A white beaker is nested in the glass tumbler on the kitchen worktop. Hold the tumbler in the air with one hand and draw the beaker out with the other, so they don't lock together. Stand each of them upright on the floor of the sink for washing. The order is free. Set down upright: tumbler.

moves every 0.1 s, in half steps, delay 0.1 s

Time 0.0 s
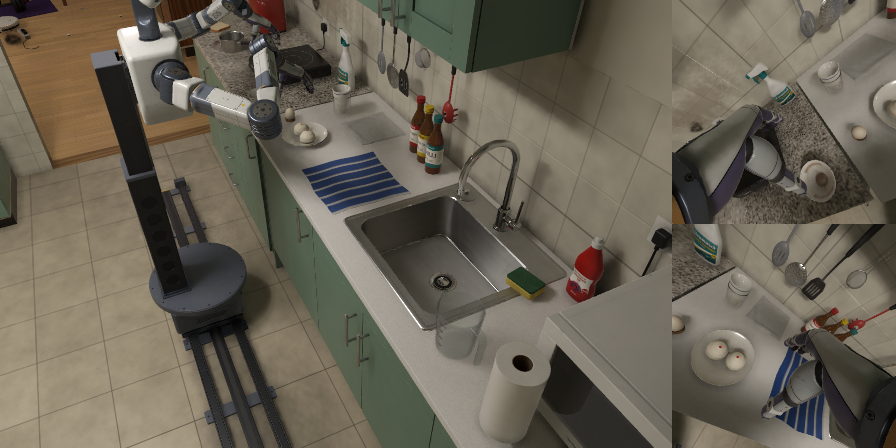C540 R462731713500600500591500541096t515488623i521606624m504606625r487607622l472604602e447709623 L427723805500600500409500459096t515512623i521394624m504394625r487393622l472396602e349715843

hold
L508506500497498497500
L520514501493496494500
L536528503488492489500
L550542504483488486500
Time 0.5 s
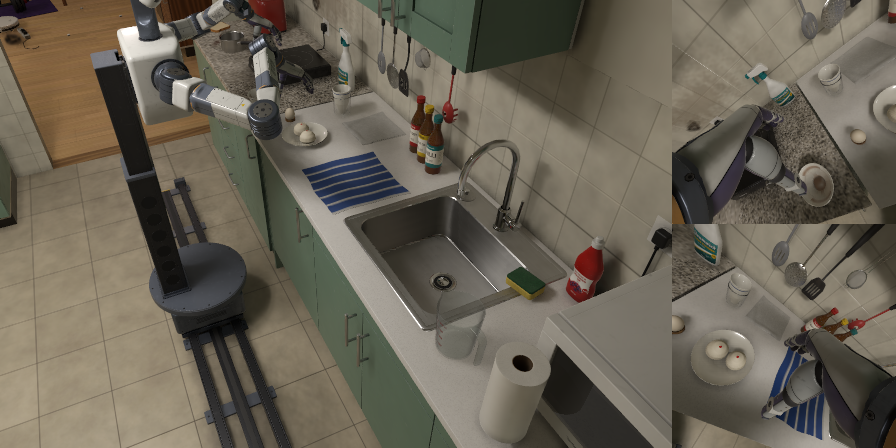C540 R462731713500600500591500541096t515488623i521606624m504606625r487607622l472604602e447709623 L430725805504600496410502456096t515512623i521394624m504394625r487393622l472396602e349717843

L563552503476484482500
L573560503473480477500
L579562505471480476500
L582566503471480474500
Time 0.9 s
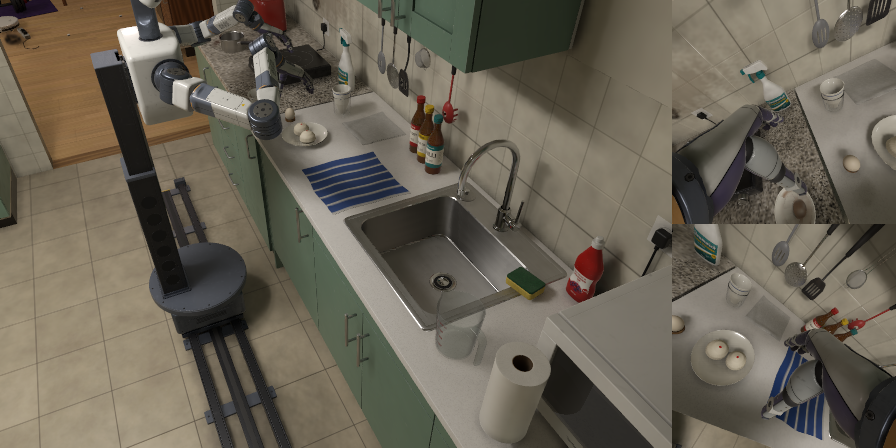C540 R462731713500600500591500541096t515488623i521606624m504606625r487607622l472604602e447709623 L444736805518596480416505446096t515512623i521394624m504394625r487393622l472396602e349727840

L580564503471480474500
L578566502473478475500
L580566503473478475500
L580566501471480474500
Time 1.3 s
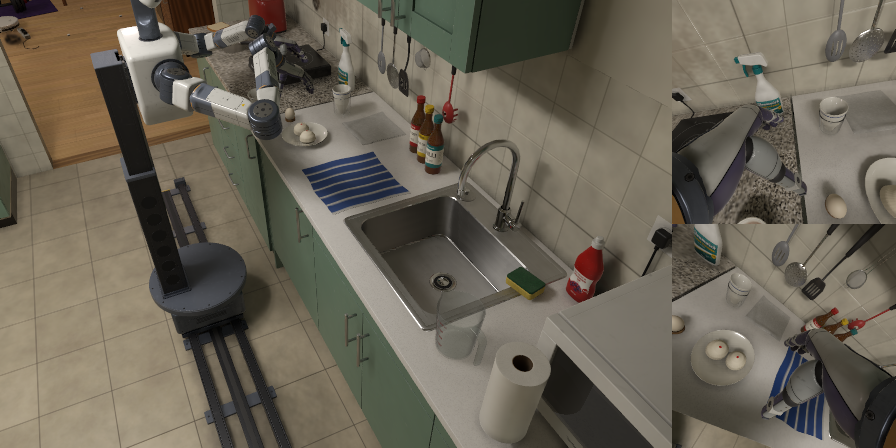C540 R462731713500600500591500541096t515488623i521606624m504606625r487607622l472604602e447709623 L458747805534588468424506435096t515512623i521394624m504394625r487393622l472396602e351735835

L580566501471480474500e518554459
L580566501471480474500
L576562502473480477500
L568556500476482480500
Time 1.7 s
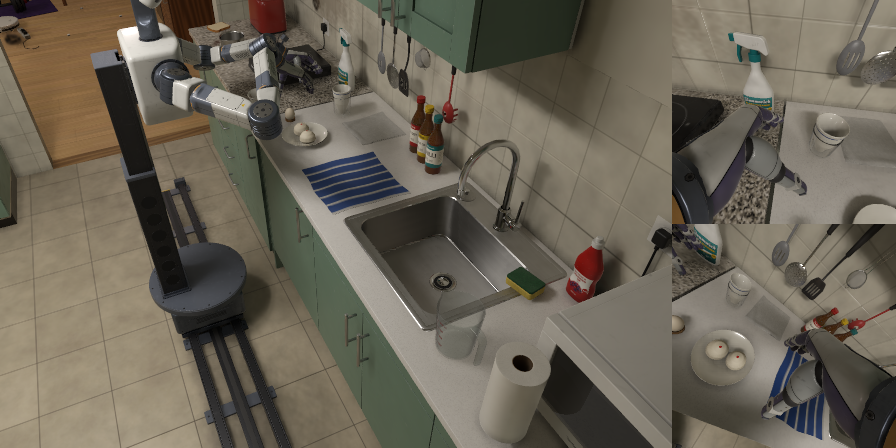C540 R462731713500600500591500541096t515488623i521606624m504606625r487607622l472604602e447709623 L475759805552574458434504425096t515512623i521394624m504394625r487393622l472396602e354746828

L555546501480484483500
L541534500485488486500
L524520502
L510510500497496497500
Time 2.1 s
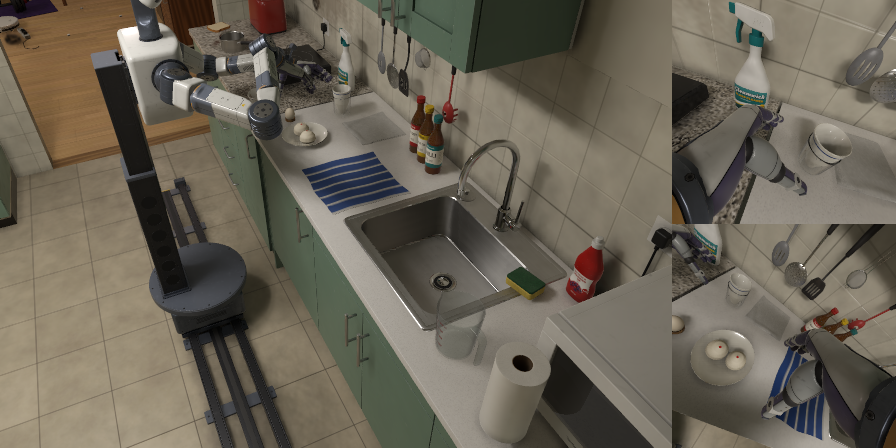C540 R462731713500600500591500541096t515488623i521606624m504606625r487607622l472604602e447709623 L485767805563562454441500419096t515512623i521394624m504394625r487393622l472396602e359754819

hold
hold
L503502497t500499500i500501500m500501500r500501500l500501500
L517512488t500496501i500502501r500504500l500502501
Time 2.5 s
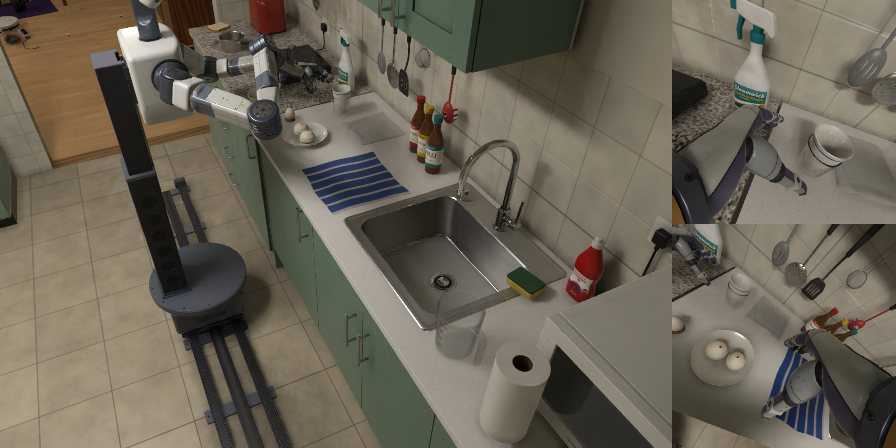C540 R462731713500600500591500541096t515488623i521606624m504606625r487607622l472604602e447709623 L486768805564562454442500418096t515512623i521394624m504394625r487393622l472396602e359755817

L535528476t500486503i500507502m500505500l500502501
L555540462500502498500t500498501i500502501m500503500l500502502
L565548452
L565544452l500501500e558496446
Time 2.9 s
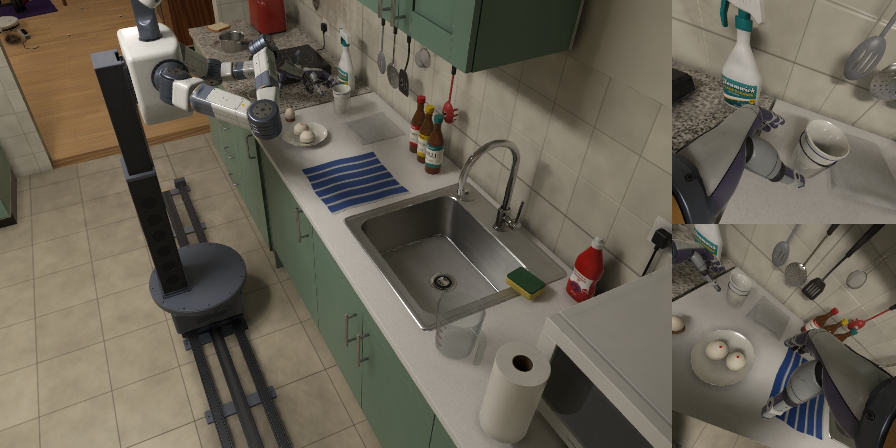C540 R462731713500600500591500541096t515488623i521606624m504606625r487607622l472604602e447709623 L493773799564561454441500419092t515505625i521399626m504397625r488397622l472398604e364756812

L558536457
L547524468t500501500
L533518475
L517508488
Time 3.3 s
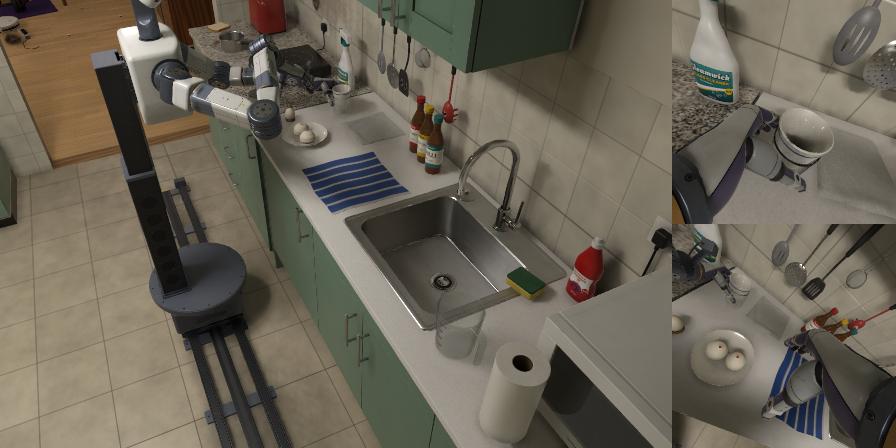C540 R462731713500600500591500541096t515488623i521606624m504606625r487607622l472604602e447709623 L505780791564561454441500419096t515509624i521398625m504397625r488397622l473402605e376754801

hold
hold
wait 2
Lt500495500i500503500m500505500r500505500l500506503
hold
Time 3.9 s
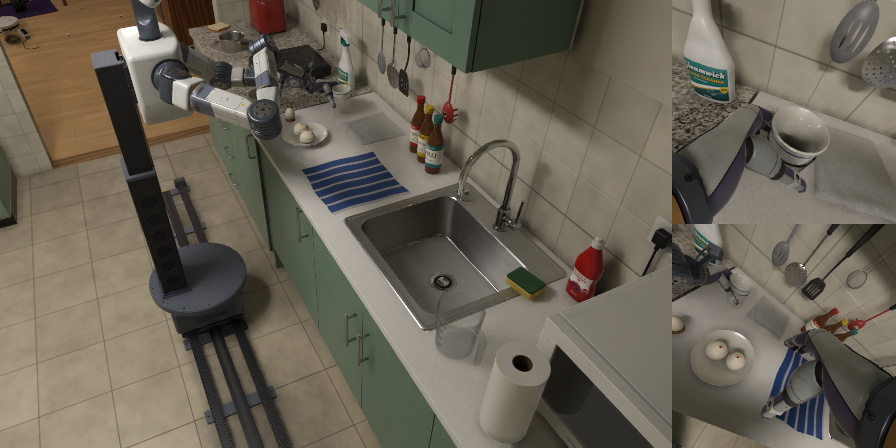C540 R462731713500600500591500541096t515488623i521606624m504606625r487607622l472604602e447709623 L505781791564561454442500419096t515509624i521398625m504397625r488397622l473402606e377754800

Lt500496500i500504500m500505500r500505500
L500500500t500496500i500504500m500505500r500505500l500505501
Lt500495500i500505500m500505500r500505500l500505501
Lt500495500i500504500m500505500r500505500l500504500
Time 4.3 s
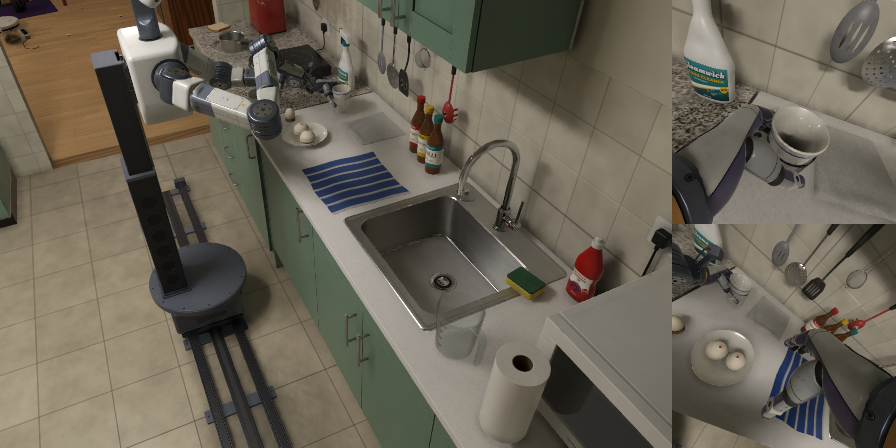C540 R462731713500600500591500541096t515488623i521606624m504606625r487607622l472604602e447709623 L505781791564561454442500419086t515504624i521403626m504403625r488403622l473410609e377754800

Lt500495500i500504500m500505500r500505500l499501499
Lt499500500i500504500m500505500r500505500l499498499
Lt500501500i500504500m500505500r500505500l499497498
Lt500501500i500504500m500505500r500505500l499497498
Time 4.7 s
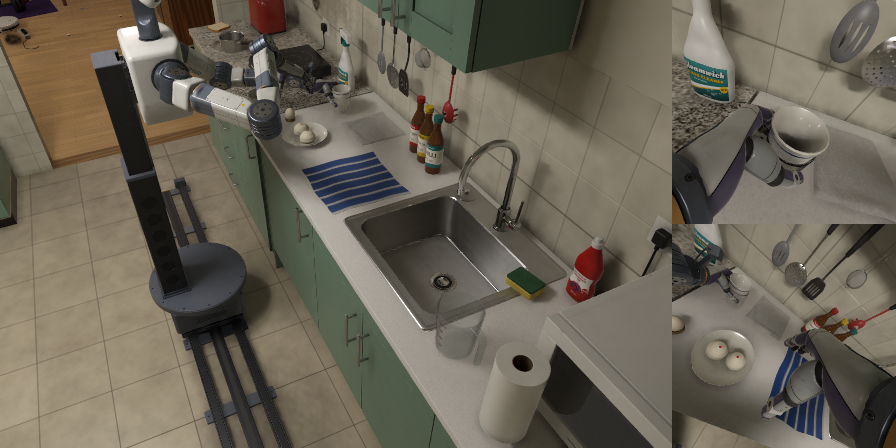C540 R462731713500600500591500541096t515488623i521606624m504606625r487607622l472604602e447709623 L505781790564561454442500419075t515499624i521408626m504410625r488410622l473418611e377754800

Li500504500m500505500r500505500l499497498
Li500504500m500499500r500505500l499492498
Li500504500m500499500r500505500
Lt501487501i500504500m500503500r500502500
Lt501474500i500510500m500507499l500498499
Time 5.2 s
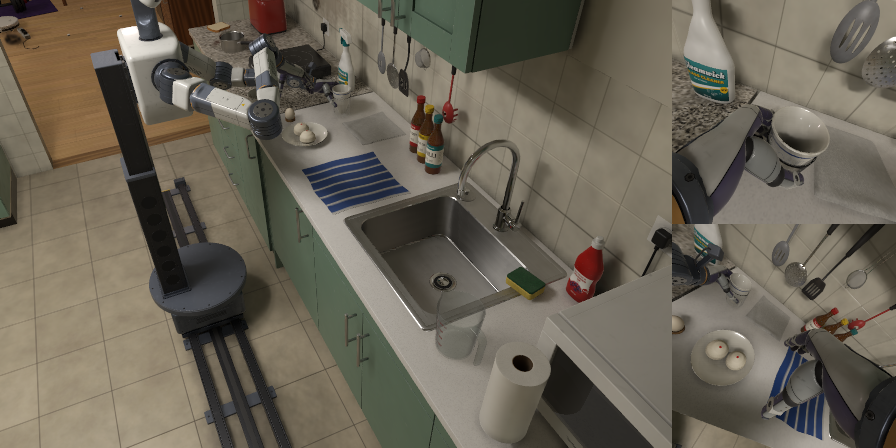C540 R462731713500600500591500541096t515488623i521606624m504606625r487607622l472604602e447709623 L505781791564561454442500419074t515501624i521412626m504412625r488417622l473412610e377754800

Lt502464497i500516499m500510499l500501500
Lt502467497r500504500
Lt502467497i500518499m500511499r500505500l500502501
hold
Lr500505499
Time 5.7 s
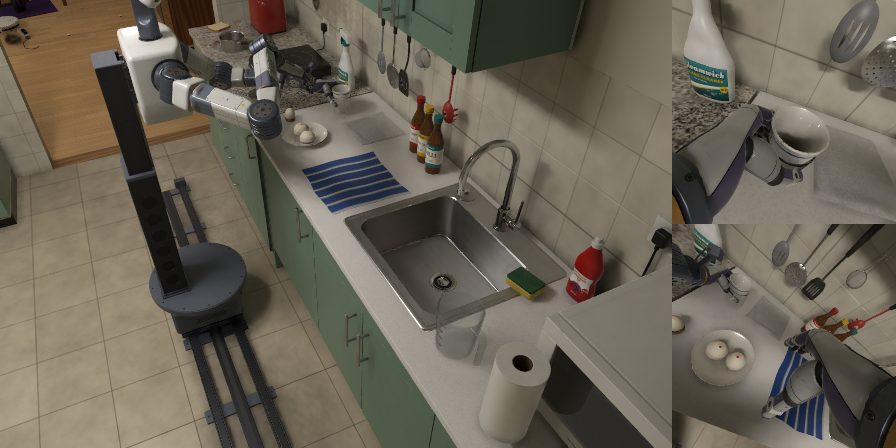C540 R462731713500600500591500541096t515488623i521606624m504606625r487607622l472604602e447709623 L505781790564561454441501419069t515497625i521413626m504413625r488418622l472412609e377754800

R500500502 L500498500i499518499l500499500
R499500504 L500494500
R498500508502498500500 L500486500
R497500512 L501472502
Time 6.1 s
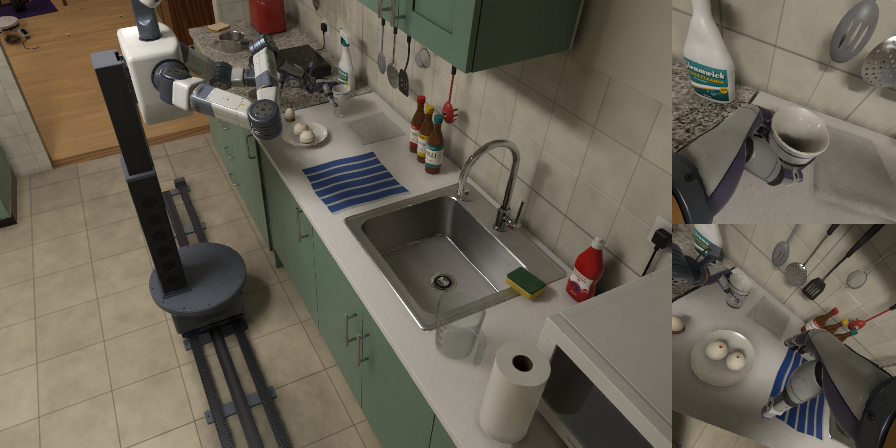C540 R462731713500600500591500541096t515488623i521606624m504606625r487607622l472604602e447709624 L505780790564562454442500419069t515497625i520413625m504413626r487418621l473412610e377754800

R496498516503498503500 L500450500
R495498519505498503500 L495428497
R494498523507496504500 L479414487500502500500e493488527
R493498529507496504500 L460412472500504500500e482494533
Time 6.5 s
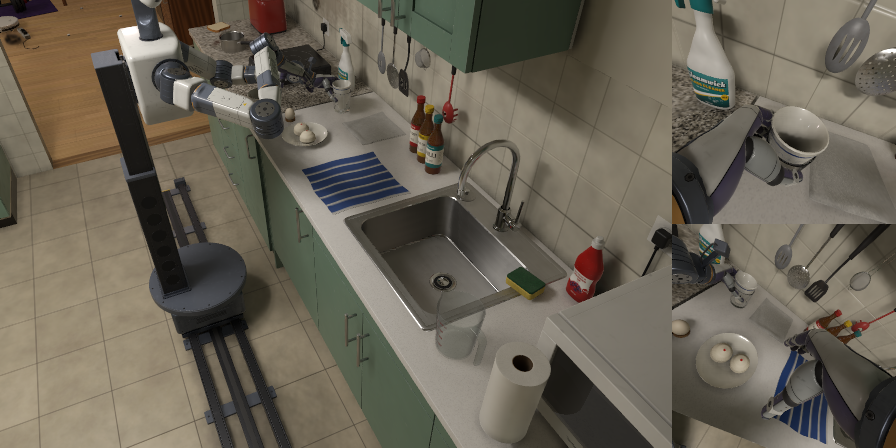C540 R461731716499600502590500543096t515488623i521606624m504606625r487607622l472604602e448709625 L505773791564561454442500419069t515497625i520413625m504413626r487418621l473412610e377753802

R492498533507496504500 L436432458500506500500e466510531
R491498539507494504500 L419458445500508500500e452524521
R490498543509494504500 L408478438500510500500e444532517
R491498547511494505500 L407486436500510500500e443532513
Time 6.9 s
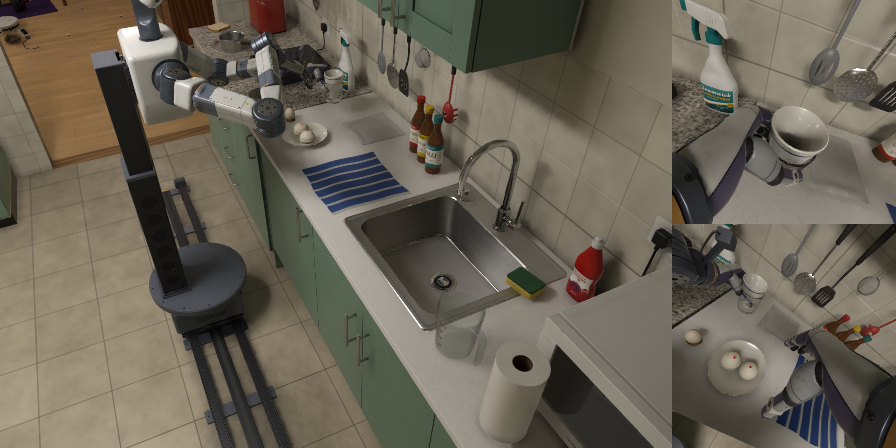C540 R460730723496600507589501546096t515488623i521606624m504606625r487607622l472604602e449710630 L495760783563562452439500421069t515497625i520413625m504413626r487418621l473412610e371754807

R489498553513494507500 L407490436498510501500t501468497r501505500e446530511
R490496557513492507500 L407492436498510501500e449526508
R487496561513490507500 L407492436500510500500e449524506
R489498563515490508500 L407490436500510500500e452522503
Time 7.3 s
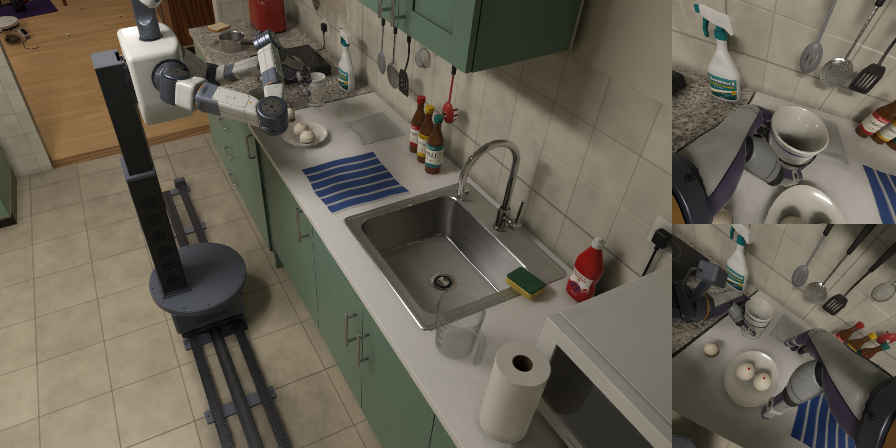C540 R458730735490598515586501550096t515488623i521606624m504606625r487607622l472604602e452713638 L474758770559562448434500425069t514497625i520413626m504413626r487418622l473412610e358762809

R487498561515492508500 L411490441500508500500e457520500
R489498555513494507500 L419492445500508500500e461518499
R491498545509494504500 L433494455500506500500e469514499
R494500534507496504500 L451494465498506501500
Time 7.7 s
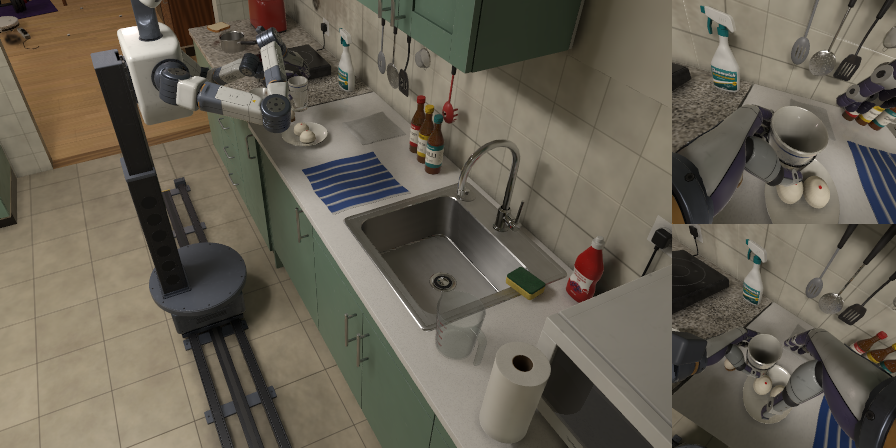C540 R456729745485596522584501555096t515488623i521606624m504606625r487607622l472604602e453715644 L460756760557562446431500428069t514497625i520413626m504413626r487418622l473412610e352764809

R495500519505498503500 L470496478
R498500508 L486498488
hold
hold
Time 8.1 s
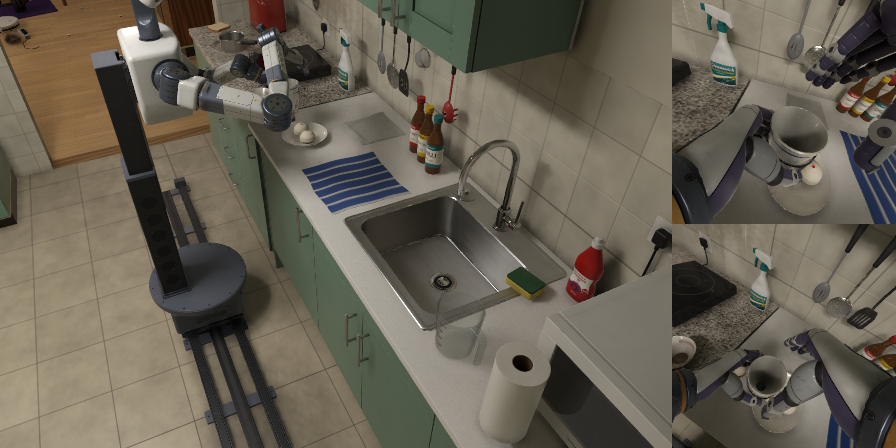C540 R455729750482595525583500556096t515488623i521606624m504606625r487607622l472604602e453716647 L453756755555562444429499430069t514497625i520413626m504413626r487418622l473412610e349766809

hold
R499512506r500497500l500498501
R498526510500498498500t500508502i500496501m500498500
R497540514t500503501i500497501m500496500r500497500l500498501
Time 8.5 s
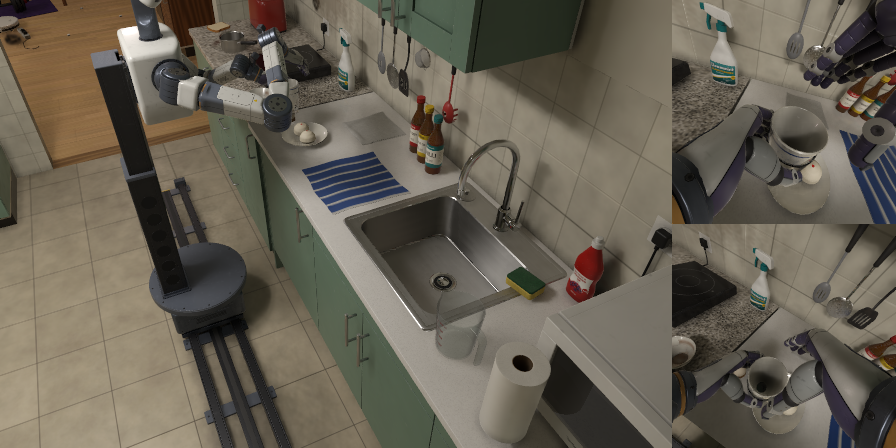C540 R455731751482595525583500556096t515488623i521606624m504606625r487605622l472603603e453716647 L453756755555562444429499430069t514497625i520413626m504413626r487418622l473412610e349766809

R497544514t500513503i500493502m500494500
R495546513t500499500i500500501m500498500
R493542511
R494532509
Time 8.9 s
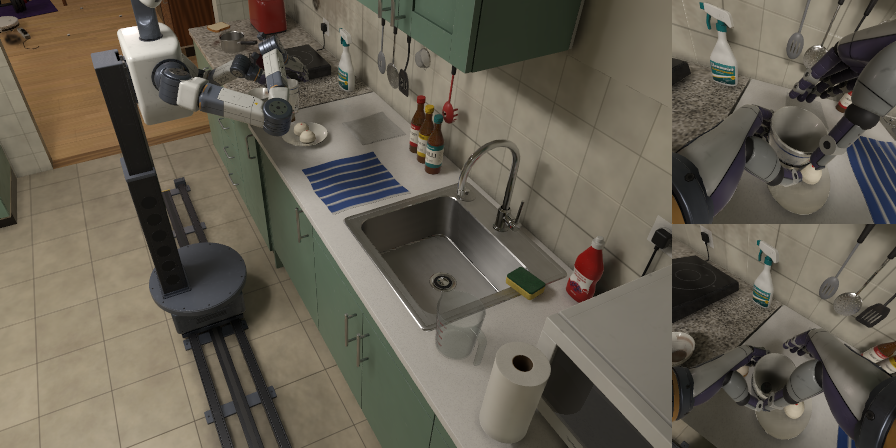C540 R454740754483595525582500557093t515494625i521602626m504602625r488603622l472602603e452722648 L453756755555562444429499430069t514497625i520413626m504413626r487418622l473412610e349766809

R494522507t500497499
R497512503 Lt503468497
hold
hold
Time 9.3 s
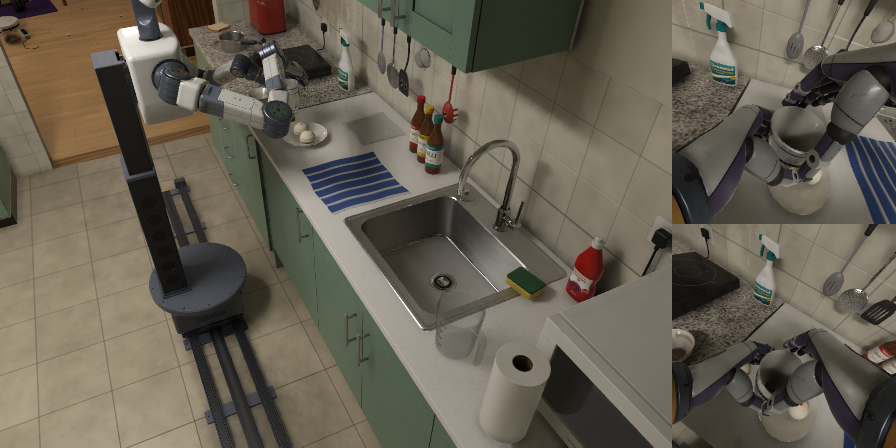C540 R454743755483595526582500557096t515491624i521601626m504602625r488603622l472602603e452723649 L453756755555562444429499430069t514497625i520413626m504413626r487418622l473412610e349766809

hold
Rt500507501i500498500m500495500r500495500l500499501
Ri500498500
Rt500506500i500499499m500495500r500495500
Rt500503500m500495500r500495500l500497501
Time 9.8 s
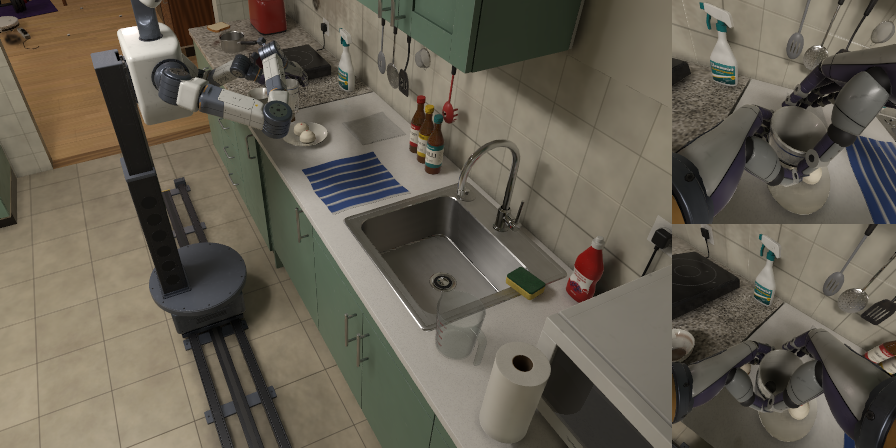C540 R454743755483595526582500557085t515497625i521596627m504598625r488599622l472601604e452723649 L453756755555562444429499430069t514497625i520413626m504413626r487418622l473412610e349766809

Rt500503499i500504498m500495500r500495500l500497502
Rt500504500i500504498m500495500r500495500
Rt500505500i500508498m500495500r500495500l500501500
Rt500500501m500495500r500495500l500499500
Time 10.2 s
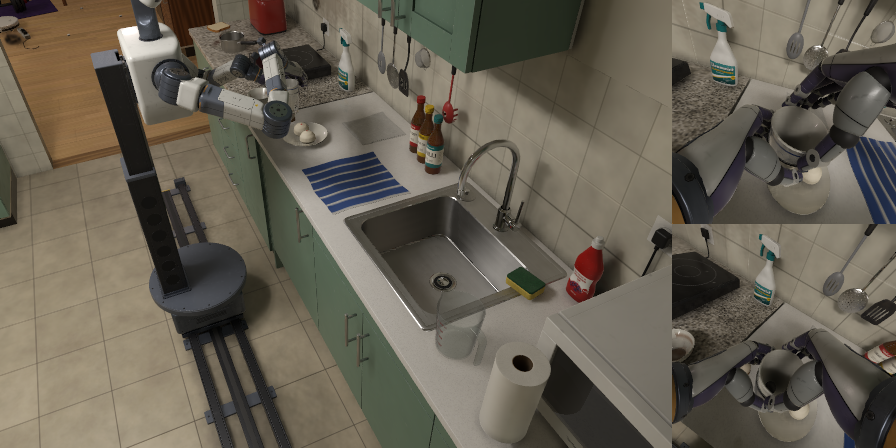C540 R454743755483595526582500557079t515500624i521596627m504593625r488593622l472598605e452723649 L453756755555562444429499430069t514497625i520413626m504413626r487418622l473412610e349766809

Rt500499500m500495500r500495500l500498501
Rm500495500r500495500
Rt500499500m500495500r500495500l500496502
Rm500499500r500495500l500498501
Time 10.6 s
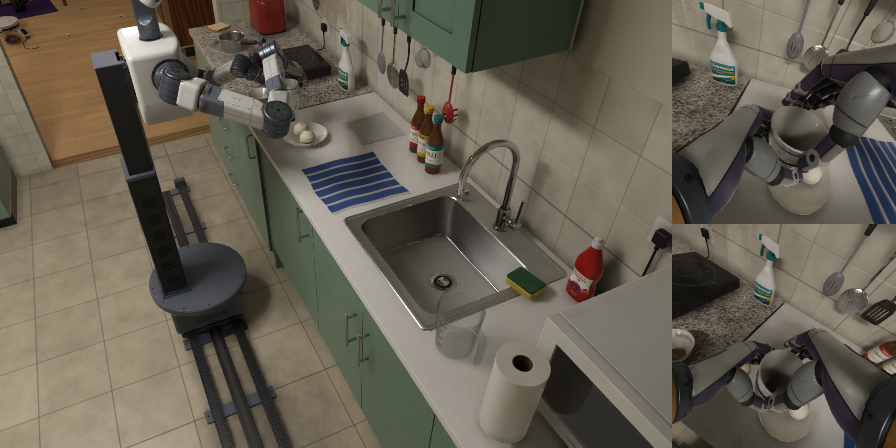C540 R454743755483595526582500557081t515500624i521603625m504587625r488587622l472597606e452723649 L453756755555562444429499430069t515497625i520413626m504413626r487418622l473412610e349766809

Rt500511501i500495502m500498500r500504500l501496502
Rt501524500i500489503m500496499
Rt501532498i500485503m500493499
Rt501527498m500490498
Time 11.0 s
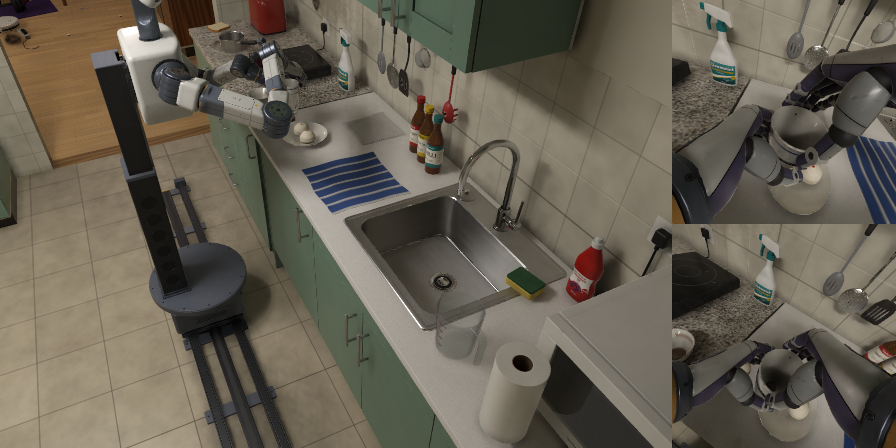C540 R453743755483595525582500557072t515505625i521596627m504588625r488589622l473593608e452723649 L453756755555562444429499430069t515497625i520412626m504413626r487418622l473412610e349766809

R502498500t501525497i499490501m500485498r500499500l500498501
R502490500t501525497m501484498r500498500l500497501
R502478500
R500458500i500493501 L496498499
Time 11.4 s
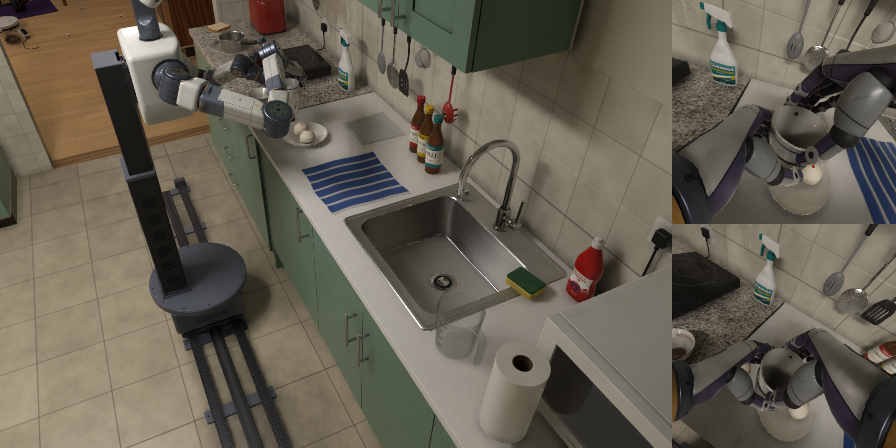C540 R453743755482595525582500557068t516507625i521592628m503588625r488589622l473590609e452723649 L453756755555562444429499430069t516497625i520412626m504413626r487418622l473412610e349766809

R500442500
R500430500 Lt500468497m501511498r500504500
R498424500
R498422500
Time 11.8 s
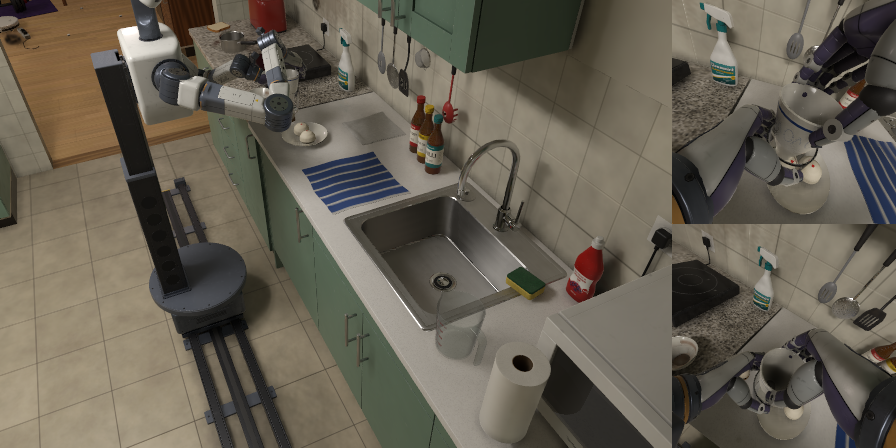C540 R454732755483595526582500557069t516508625i521593627m504589625r488588622l473589609e453718650 L452756755555562444429499430069t515497625i520412626m504413626r487418622l473412610e349766809

R500426498t499524498
R515448489 L505498503
R530468477500502500500 L512498509
R551484459500506500500 L521498513
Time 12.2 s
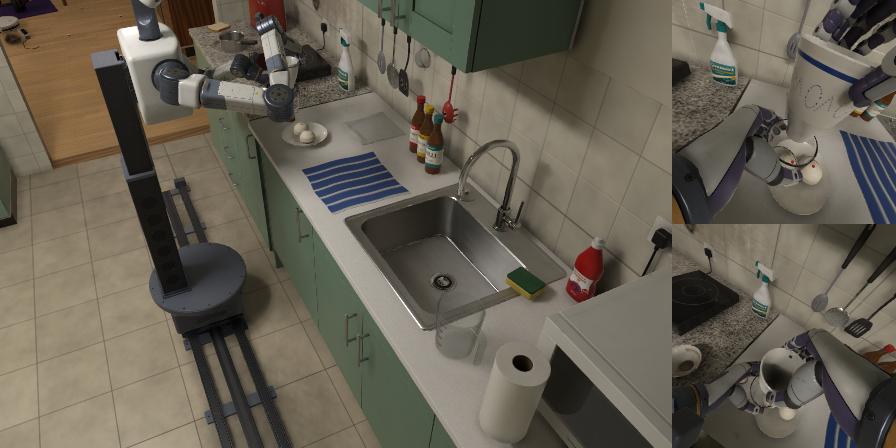C540 R455720754483595525582500557069t515507625i521593627m504589625r488588622l473589609e455711653 L453756755555562444429499430069t514497625i520412626m504413626r487418622l473412610e349766809

R567488446500510500500 L527498517
R577496438500516500500 L528496519500500498500
R578504435500522500500e488508448 L530496522
R580510435500526500500 L530498522
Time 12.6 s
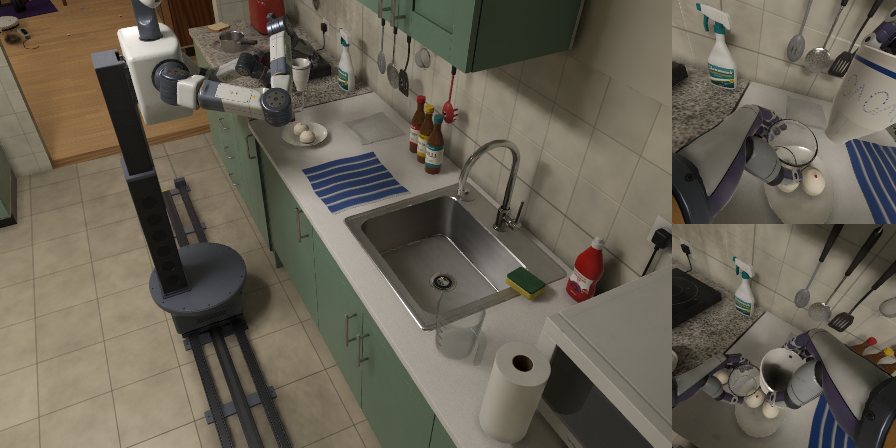C540 R468718743485595527586500550069t515507625i521593628m504589625r488588622l473589609e454709644 L458755759555561444429500430069t514497625i520412626m504413626r487418622l473412610e351765809

R580514435500528500500 L529498524
R579516437500528500500 L530498522
R577516437500528500500 L530498522502500500500e516486510
R572516439500528500500 L528496519e516486510
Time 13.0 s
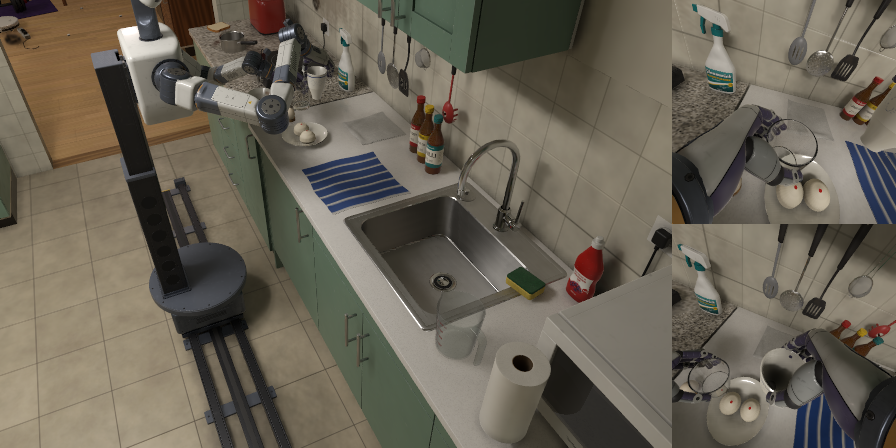C540 R486722729490595529595500531069t515507625i521593628m504589625r488588622l473589609e450711633 L465756763555562444429500430069t514497625i520412626m504413626r487418622l473412610e355762811

R565514446500524498500 L524496518e515488508
R551512459499520498500 L519498515500500498500e509492504
R538508470498514500500 L514498512
R518504484 L507498506
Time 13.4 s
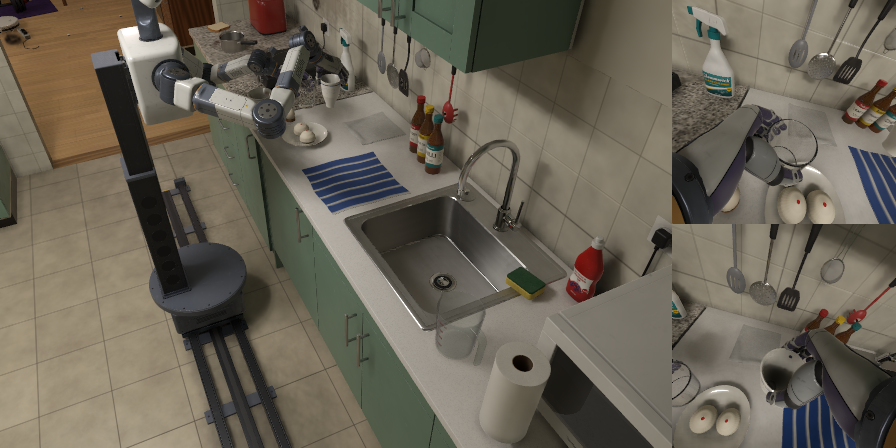C540 R496724721494595530598500519069t515507625i521593628m504589625r488588622l473589609e449712629 L469755766555562444428501430069t514497625i520412626m504413626r487418622l473412610e357760812

R506500493500504500500
hold
hold
hold
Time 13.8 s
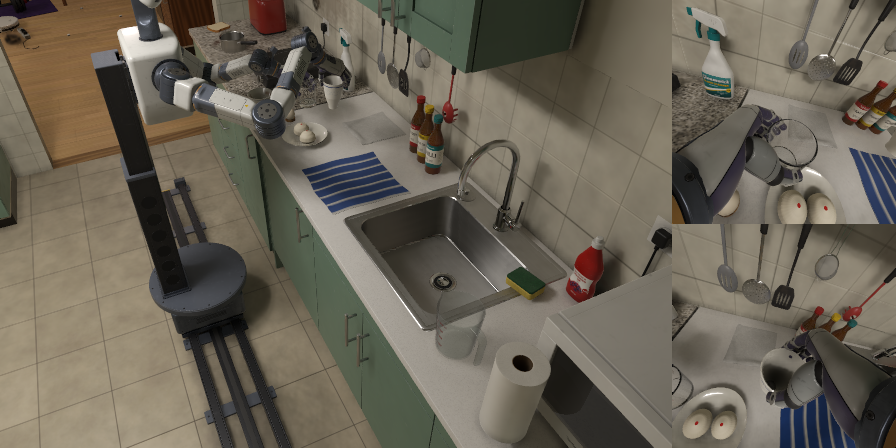C540 R498725720495595530599500516069t515507625i521593628m504589625r488588622l473589609e449712629 L470755767555562444429501430069t514497625i520412626m504413626r487418622l473412610e357760812

R500498500
B500498500
B500493500
B500486500
B500477500
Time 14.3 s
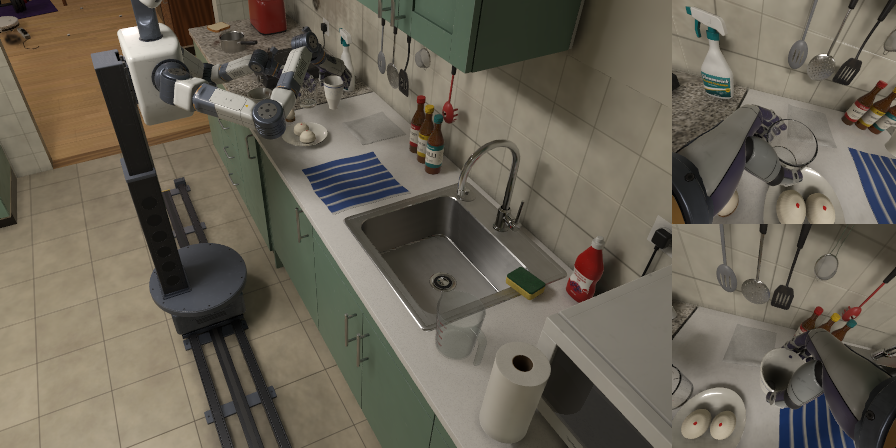C540 R498725719495595530599500516069t515507625i521593628m504589625r488588622l473589609e449712628 L470755766556561444429501430069t514497625i520412626m504413626r487418622l473412610e358760811

B500469500
B500462500
L501498496 B500455500
Li500518499m500511498r501505499 B500449501
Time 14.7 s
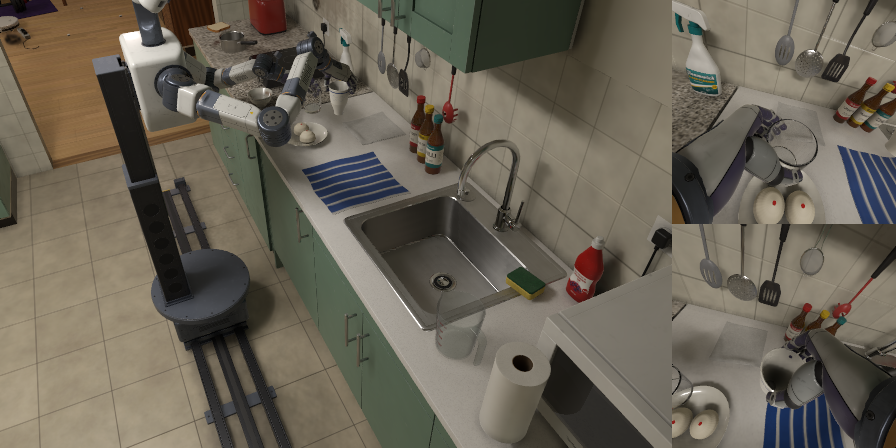C540 R504725706495595530599500516069t515507625i521593628m504589625r488588622l473589609e454712617 L476755753555562444429501430069t514497625i520412626m504413626r487418622l473412610e363760800

B500444501
B500439501
B500435500
B499432500
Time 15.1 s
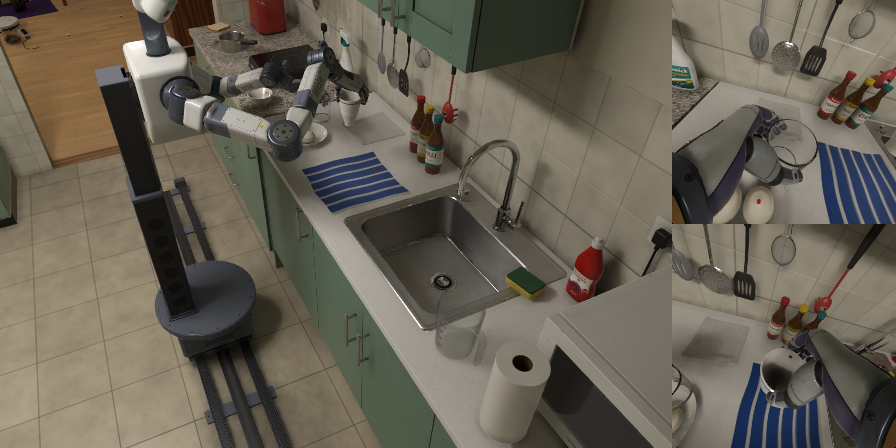C540 R514725685495595530599500516069t515507625i521593628m504589625r488588622l473589609e464712596 L486755731556561444429501430069t514497625i521413626m504413625r487418621l473412610e372760779

B499429500
B500427501
B500426501
B500427500
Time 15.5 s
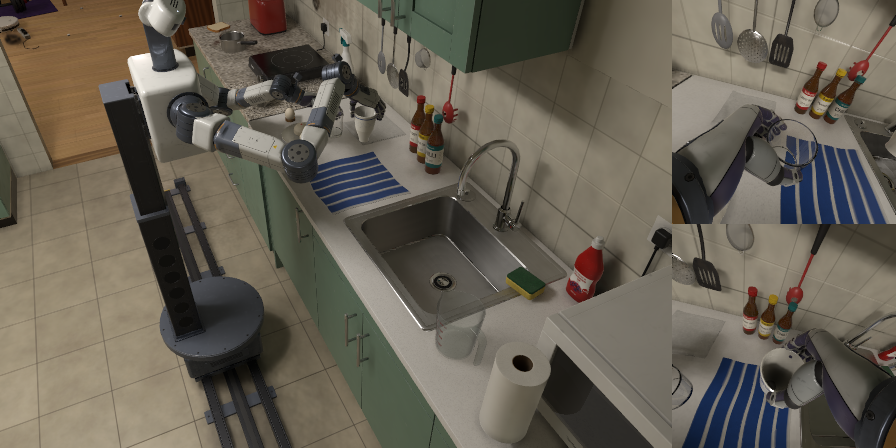C540 R528725653495595530599500516069t515507625i521593628m504589625r488588622l473589609e479712562 L500755700556562444429501430069t514497625i521413626m504413625r487418621l473412610e387760745

B500427500
B499429500
B499432501
B500435501
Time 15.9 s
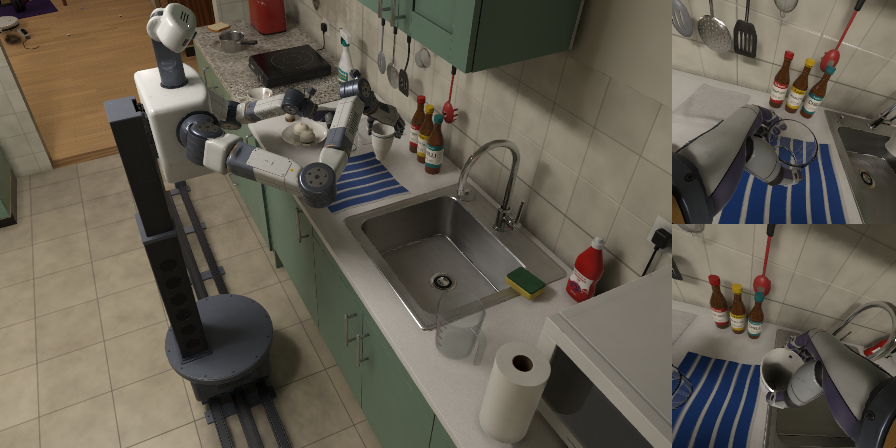C540 R539725629495595530599500516069t515507625i521593628m504589625r488588622l473589609e489712541 L511755676556562444429501430069t514497625i521413626m504413625r487418621l473412610e397760724

B500438501
Rt501525498i498492501 B500444500
B500450500
B499456500
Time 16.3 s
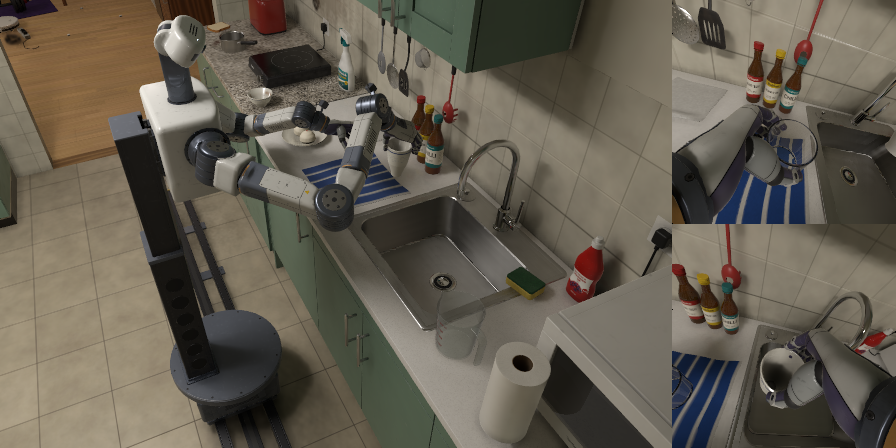C540 R551725604495595530599500517069t515507625i520593627m504589625r488588622l473589609e502712513 L523755651556562445429501430069t514497625i521413626m504413625r487418621l473412610e410760696

B499463500
B500470500
B500477500
B500486500
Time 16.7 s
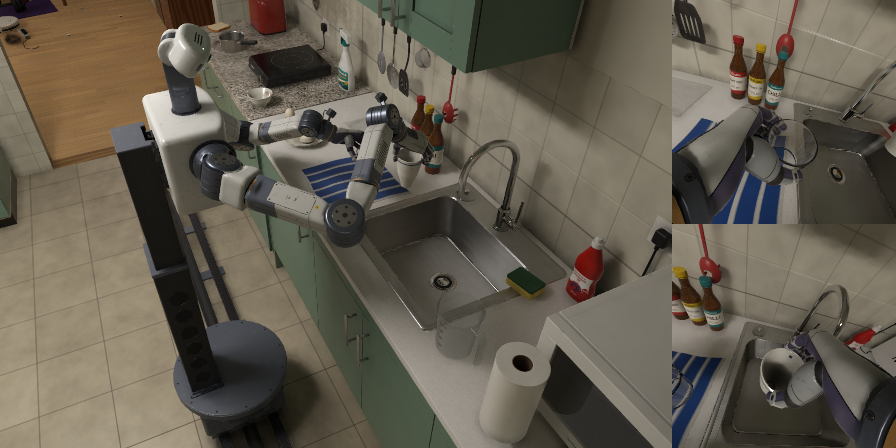C540 R556725592495595531599500517069t515507625i520593627m504589625r488588622l473589609e507712503 L527755639556562445429501430069t514497625i521413626m504413625r487418621l473412610e414760685

B500494500
hold
hold
hold
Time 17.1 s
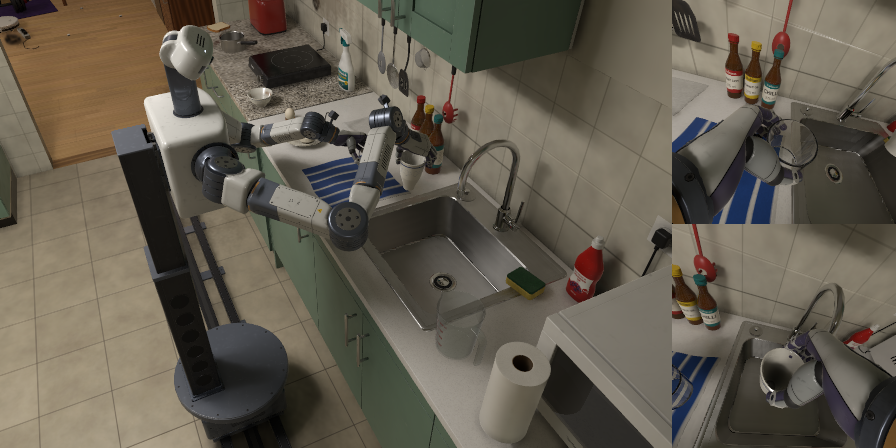C540 R557725591495595530599500517069t515507625i520593627m504589625r488588622l473589609e508712499 L528755637556562444429501430069t514497625i521413626m504413625r487418621l473412610e416760682

hold
hold
hold
hold
